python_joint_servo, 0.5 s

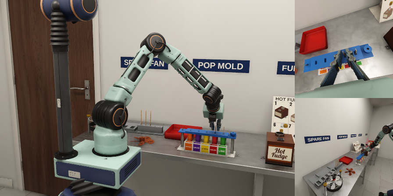R joints 19 38 -34 105 -91 -46 -111, 562 -343 147, 67 0 -74, 0 -100 0, 15. Torso joints 336. Base. Camera -976 -534 615, 92 34 -20, 35 -94 0
arm.servo_j([0.325, 0.668, -0.598, 1.827, -1.591, -0.797, -1.941])
arm.gripper.move(0.015)
torso.move(0.336)
base.move(0.000, 0.000, 0.000)

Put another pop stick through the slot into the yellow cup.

arm.servo_j([0.263, 0.592, -0.626, 1.831, -1.680, -0.778, -1.828])
